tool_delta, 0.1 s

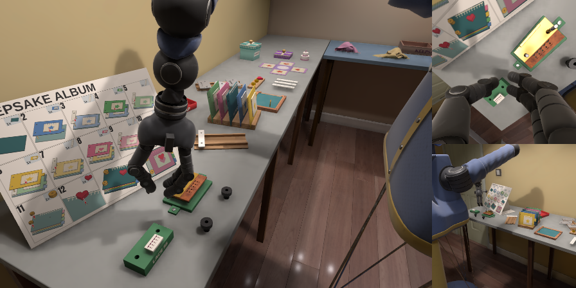R -117 400 458, -19 98 -2, 96 19 21, 15, tips 0 -21 176, 15 16 177, -15 16 178. Base. Camera 509, 1 54 84, 100 -1 0

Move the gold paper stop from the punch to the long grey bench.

R520508499496499515485t500514496i500491497m500491497 B500500500
